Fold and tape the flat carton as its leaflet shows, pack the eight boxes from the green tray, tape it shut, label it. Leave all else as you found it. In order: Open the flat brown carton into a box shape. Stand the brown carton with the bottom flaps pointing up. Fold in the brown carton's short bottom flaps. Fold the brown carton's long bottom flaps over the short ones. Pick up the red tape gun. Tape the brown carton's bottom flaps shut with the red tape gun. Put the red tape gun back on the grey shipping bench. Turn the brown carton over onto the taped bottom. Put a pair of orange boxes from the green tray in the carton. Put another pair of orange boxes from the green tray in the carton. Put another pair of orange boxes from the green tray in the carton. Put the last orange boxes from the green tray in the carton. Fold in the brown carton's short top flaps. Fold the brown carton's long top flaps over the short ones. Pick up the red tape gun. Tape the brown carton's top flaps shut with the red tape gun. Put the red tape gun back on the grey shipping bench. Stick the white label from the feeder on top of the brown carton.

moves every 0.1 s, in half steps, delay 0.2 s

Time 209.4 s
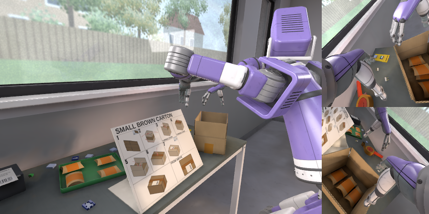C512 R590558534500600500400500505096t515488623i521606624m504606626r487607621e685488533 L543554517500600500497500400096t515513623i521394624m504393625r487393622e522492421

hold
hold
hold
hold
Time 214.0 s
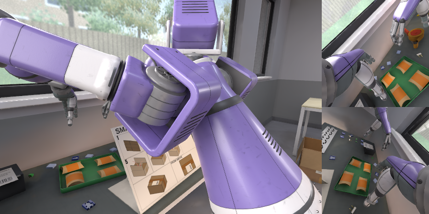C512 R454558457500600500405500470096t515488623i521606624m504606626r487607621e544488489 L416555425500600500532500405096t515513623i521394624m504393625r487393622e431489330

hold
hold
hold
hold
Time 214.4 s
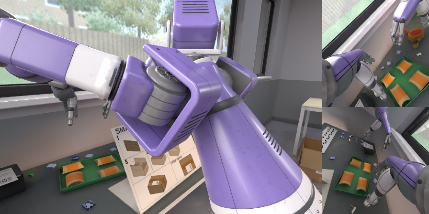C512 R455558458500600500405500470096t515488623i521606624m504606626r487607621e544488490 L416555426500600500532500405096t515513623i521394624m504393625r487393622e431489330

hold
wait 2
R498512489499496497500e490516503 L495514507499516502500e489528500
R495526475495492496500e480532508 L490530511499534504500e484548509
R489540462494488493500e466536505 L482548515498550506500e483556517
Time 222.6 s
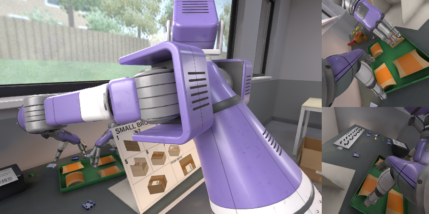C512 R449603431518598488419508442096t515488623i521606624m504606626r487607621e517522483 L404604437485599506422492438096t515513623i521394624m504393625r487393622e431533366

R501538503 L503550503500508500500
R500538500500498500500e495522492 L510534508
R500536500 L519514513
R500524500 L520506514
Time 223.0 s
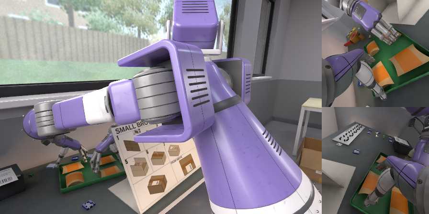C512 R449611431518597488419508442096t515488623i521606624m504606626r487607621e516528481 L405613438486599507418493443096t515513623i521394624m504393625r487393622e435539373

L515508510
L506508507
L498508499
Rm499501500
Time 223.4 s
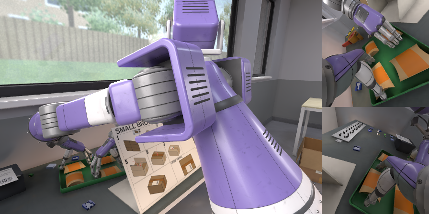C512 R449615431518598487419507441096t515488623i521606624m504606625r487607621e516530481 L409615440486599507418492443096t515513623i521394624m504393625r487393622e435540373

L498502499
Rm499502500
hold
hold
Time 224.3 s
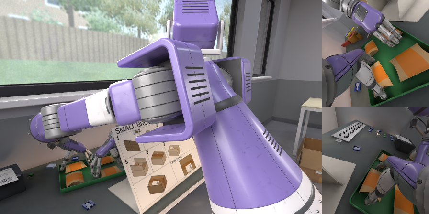C512 R449615431518598487419507441089t516497624i521600626m504603625r487601621e516530481 L408615440486599507418492443093t515508624i521400625m504398625r487399622e436540373

Rt499506501i500501501m500502501r500499500 Lt500497501i500501501m500499501r500504500
Rt500514501i500500501m500503500r501500500 Lt500492502i499502501m500498500
Rt500520501i500497501m499503500r501501500 Lt499487502i499505501m499500500r500501500
Rt500516501m499499500r501497501 Li500507501m500502500
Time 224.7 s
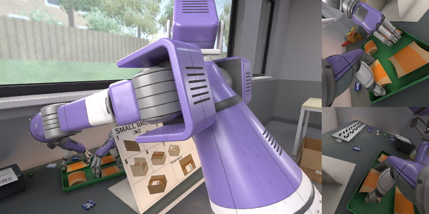C512 R449615431518598488419507441086t516498624i521599626m505599625r487598621e516530481 L408615440486599507418492443086t515504624i521403626m504403626r487406621e436540373

Rt499513501i499494502r500496501 Lt500487501i500508501m500503500
Rm500497501
Rr500497501 Lr500503500
hold
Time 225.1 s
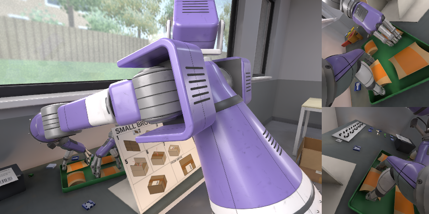C512 R449615431518598488419507441084t516500625i521600626m504599625r487598621e516530481 L408615440486599507418492443084t515503624i521403625m504403625r487406621e436540373

hold
hold
R502492501 L500490500e492486493
R502466501 L500464500
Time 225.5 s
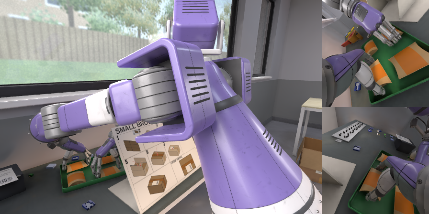C512 R449615431518598488419507441084t516500625i521600626m504599625r487598622e516530481 L408615440486599507418492443084t515503624i521404625m504404625r487406621e436540373

R499442502 L499442497500498500500
R500430506502502501500 L501432496500494500500
R505432515502506501500e517442517 L505430493501480498500
R509432527503510503500 L507426488502462494500e469446429
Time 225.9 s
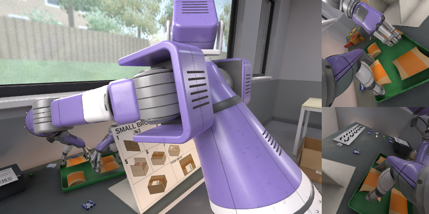C512 R449605431518598488419508442084t515500625i521600626m504599626r487598622e518523483 L408605440485599506420492441084t515503624i521404625m504404625r487406621e431533367

R510428538506512507500 L511422481501450492500e475438418
R510426542508514507500 L515420478502444490500e481436418
R511426545508516507500 L517420478502440490500e488434423
R513428545506516507500 L515422478502440490500e495430434
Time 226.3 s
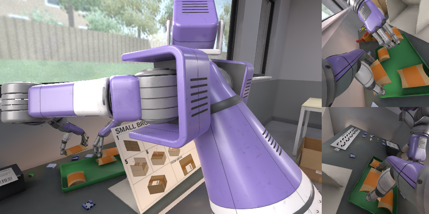C512 R451590439513599491414506449084t515500625i521600626m504599626r487598622e524509487 L410589436488599503443496418084t515503624i521404625m504404625r487406621e426521351

R510426547506514507500 L515418478502440490500e501428439
R511430545508514507500 L515422478502442490500e506428449
R511428545508514507500 L515420478502440490500
R512428543508514507500 L515422478502442490500
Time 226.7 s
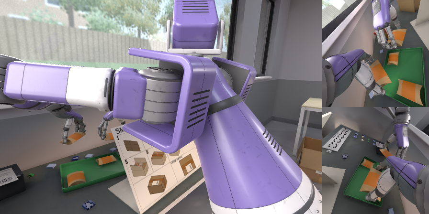C512 R453574449506600495409504459084t515500625i521600626m504599626r487598622e534498490 L413572431494600500483499401084t515503624i521404625m504404625r487406621e426506338

R510432542506514507500 L514426480501444492500
R507444533504512506500 L510440485500454494500e514462473
R506460524503508503500 L506456489500466494500e508482484
R502484511 L502480494500484496500e503496492
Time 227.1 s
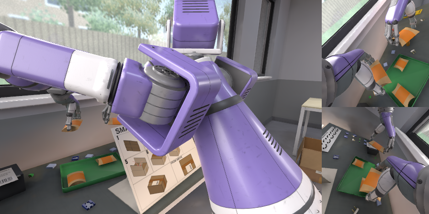C512 R455560457501600499405500469084t515500625i521600626m504599626r487598622e544491491 L416557427498600500522501402084t515503624i521404625m504404625r487406621e429493331

R499494504t499513500i501493501r500498500
hold
Lt499488501
B500499500
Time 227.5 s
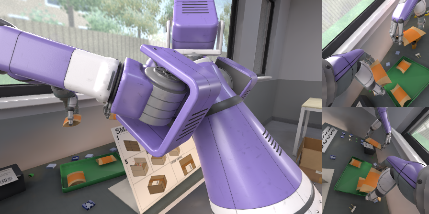C512 R455558459500600500405500470084t515500624i521599626m504599626r487599622e546491491 L417554427500600500529500404084t515503624i521404625m504404625r487406621e430493330

B499497499
B498494497
B497491496
L502500501 B497488495
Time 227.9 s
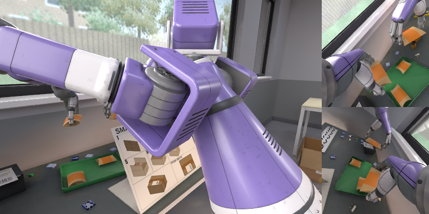C512 R456558459501600500404500470084t515500624i522599626m504599626r487599621e547491492 L418554428501600500528500404084t514503624i521404625m504404625r487406621e430493331

B496485493
B495482491
B493479490
L502498501499498502500 B493476489
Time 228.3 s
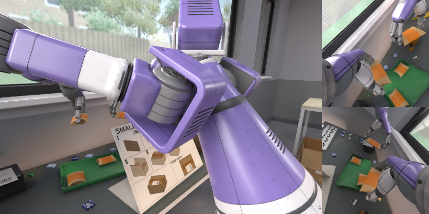C512 R463558465501600500404500472084t515500624i522599626m504599626r487599621e554491495 L424555434501600500526500403084t514503624i521404625m504404625r487406621e435493337

B492473488
L500500500500500500500 B492471487
B491470487
L500500500 B490467485
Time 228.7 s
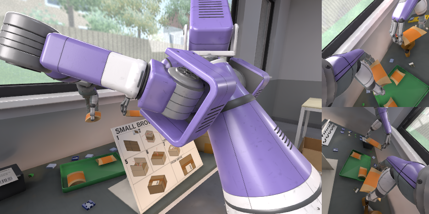C512 R476558475500600500403500476084t515500624i522599626m504599626r487599621e568491502 L436554445500600500523500403084t514503624i521404625m504404625r487406621e443492348

Rt501513501i499494502m500498500 B489465484
B489464483
B489462483
Ri499492502 B488461483
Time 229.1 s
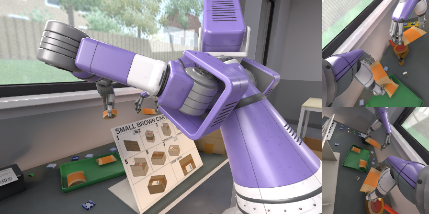C512 R493558486500600500402500480084t516501624i521600626m504600626r487599621e586491509 L451554459500600500519500402084t514503624i521404625m504404625r487406621e454493361

B488460482
B488459481
B488460482
B487459482
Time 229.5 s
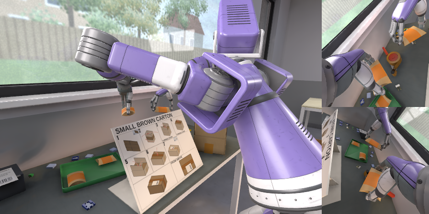C512 R514558499500600500401500485084t515500624i521600626m504599626r487599621e608491517 L471554474500600500514500401084t514503624i521404625m504404625r487406621e468493376

B488460482
B488460481
B488460481
B488462483
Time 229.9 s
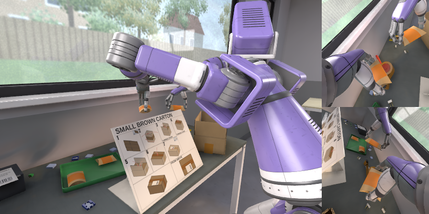C512 R535558511500600500400500491084t515500624i521599626m504599626r487599621e630491524 L491554488500600500508500400084t514503624i521404625m504404625r487406621e483493391

B489463483
B490465484
Lt501489501r501503501 B490466485
B490468486
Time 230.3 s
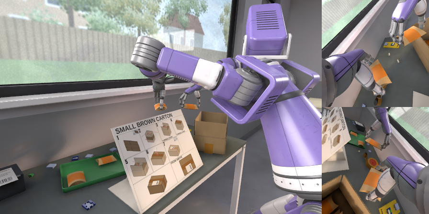C512 R556558521500600500400500496084t515500624i521599626m504599626r487598621e651491529 L510554500500600500503500400084t514503624i521404625m504404625r487406621e498493403

B491470486
Lr500502500 B492472487
B493475489
Rt499513501r501497501 B493478490
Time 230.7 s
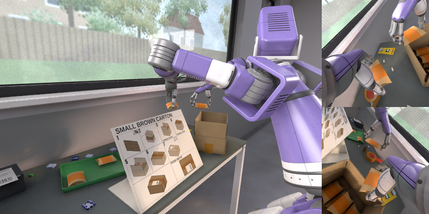C512 R573558528500600500400500500084t515500624i521599626m504599626r487598621e669491533 L526554509500600500499500400084t515503624i521404625m504404625r488407622e510493413

B494481491
B495483492
Ri500493501r500498500 B496486494
B497489495
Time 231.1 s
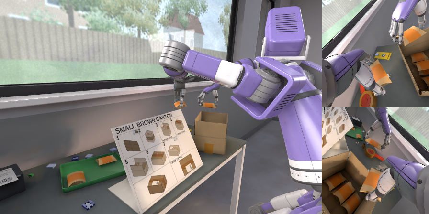C512 R584558533500600500400500502084t515500624i521599626m504599626r487598622e680491534 L537554515500600500497500400084t515503624i521404625m504404625r487406622e518493419

Lt499488501i500507501 B498493497
hold
hold
Rt502515501i500496501
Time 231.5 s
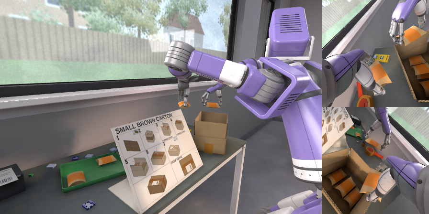C512 R589558534500600499400500503084t514499624i521598627m504598626r487598622e684491535 L542554517500600500496500400084t515503624i521404625m504404625r487406622e522493422

hold
hold
R503508499508512503500e504500500
R505518498514526507500e507498498
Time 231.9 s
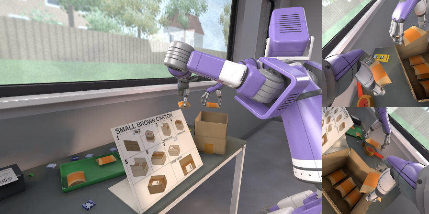C512 R588558534500600499400500503084t515499624i521598627m504598626r487598622e684491535 L541554517500600500496500400084t515503624i521404625m504404625r487406622e521493421

R507530494520536510500e504504501
R505540493520540510500e491518507
R502560494514530503500
R501576498505518493500
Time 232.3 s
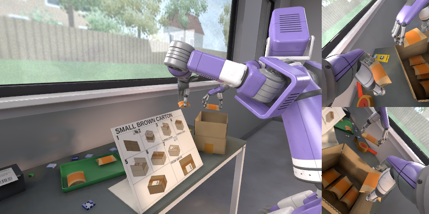C512 R590564534497599512404493526084t515499624i521598626m504598626r487598622e684492536 L541555517500600500496500400084t515503624i521404625m504404625r487406622e521493422

R503594499497510484500
R503602499494506481500e451538512
R504604500494504481500e448538508
R503600499494502481500i499494501m500500499e453544506
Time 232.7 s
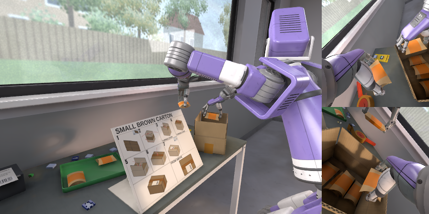C512 R590583533506599512406502535084t515499624i521598626m504598626r487598622e676501538 L541554517500600500496500400084t515503624i521404625m504404625r487406622e521493422

R503590499495502485500e470560506
R502574501495502490500e480560503
R503560499
R500540500
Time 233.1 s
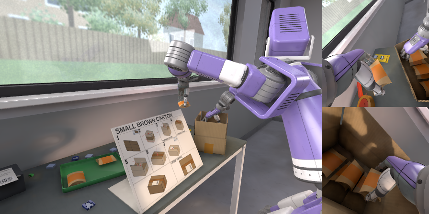C512 R592602533518598508408514536085t515499624i521598626m504599625r487598622e668512539 L541555517500600500496500400084t515503624i521404625m504404625r487406622e521492422

R500522500
R500508500
Ri500495501m500498501
hold
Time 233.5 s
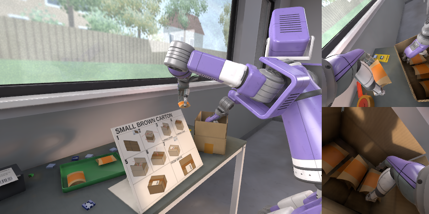C512 R591607533518598508408514536085t515499624i521598626m504599625r487598622e667517539 L541554517500600500496500400084t515503624i521404625m504404625r487406622e522492422

Rt501511501i500496501
Rt500504500i500499500m500500499r500499500
Rt500499500i500501500m500501499r500501500
Rt500499500i500502499m500502499r500502500
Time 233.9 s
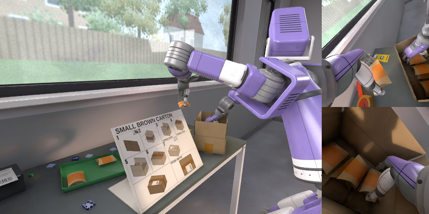C512 R591607533518598508408514536085t515498624i521598627m504598625r487597622e667517539 L541555517500600500496500400084t515503624i521404625m504404625r487406622e522492422

Rt500499500m500503500r500503500
Rt500499500m500504500r500503500
Rt500494499i500503499m500506500r500506500
Rt500491498i500507498m500506500r500507500
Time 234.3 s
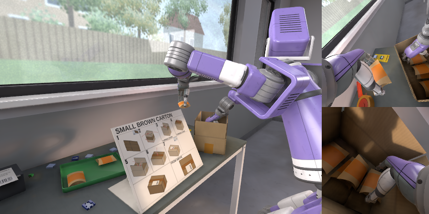C512 R591607533518598508408514536090t515495624i521598627m504601625r487600622e667517539 L541555517500600500496500400084t515503624i521404625m504404625r487406622e521493422

Ri500509497
Rt500497500i500507498m500501501
Rr501500500
hold
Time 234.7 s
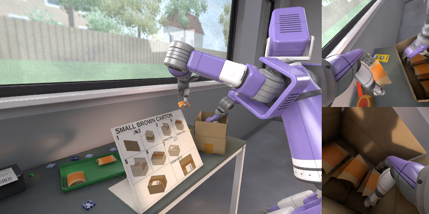C512 R591607533518598508408514536096t515486622i521603625m504607625r487607622e667517539 L541555517500600500496500400084t515503624i521404625m504404625r487406622e522492422

hold
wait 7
R500494500
R499458502
R497416501e513440499 L503502497500496500500
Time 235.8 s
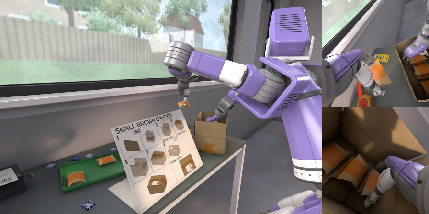C512 R591607533518598508408514536096t515487623i521605624m504606625r488607622e667517539 L541555517500600500496500400084t515503624i521404625m504404625r487406622e522492422

R496396500e515426495 L524506488499476504500e500500500
R497398501e515430493 L547512477499454508500e505492510
R497400501 L562514472501442509500
R497394501 L566514471503438510500
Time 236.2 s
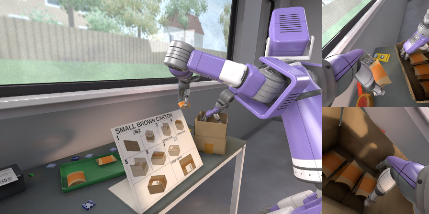C512 R591591533518598508408514536096t515487623i521605624m504606625r488607622e670504539 L544556515499600499507499400084t515503624i521404625m504404625r487406622e522492422

R498400506497496501500 L564514470503436510500
R497410514494490504500e532460488 L562516470502434511500e543472591
R496428528485480512500 L567516469500434511500e557472604
R497448544477470521500 L566516471500434511500t501489501e568480610
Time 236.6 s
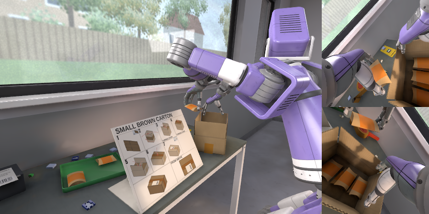C512 R590570534517598507407513534096t515487623i521605624m504606625r488607622e676493536 L557559509492600499549503413084t515503624i521404625m504404625r487406622e528487436

R500468547476470523500 L564520470501436509500e574494606
R499478542482474521500 L562522472499438508500e576506599
R497488525489482513500 L551538476497448503500e560524580
L536560483493464495500e538546559
